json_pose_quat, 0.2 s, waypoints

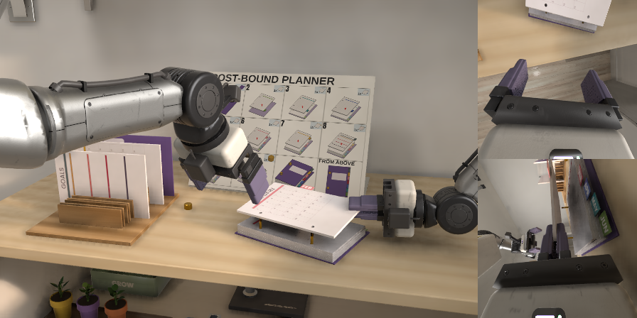R 139 -214 823, 47 88 -5, 7 -9 -99, 4. L 60 45 926, 34 -40 -85, -77 -64 0, 94. Base. Camera -636 216 1184, 92 -25 -29, -26 -96 -1
{"right": {"position": [0.139, -0.214, 0.823], "rotation": [0.659, -0.711, 0.135, -0.202], "gripper": 0.004}, "left": {"position": [0.060, 0.045, 0.926], "rotation": [0.115, 0.871, -0.407, 0.250], "gripper": 0.094}, "base": [0.000, 0.000, 0.000]}

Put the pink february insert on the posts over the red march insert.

{"right": {"position": [0.139, -0.213, 0.819], "rotation": [0.660, -0.710, 0.135, -0.203], "gripper": 0.000}, "left": {"position": [0.060, 0.045, 0.927]}}
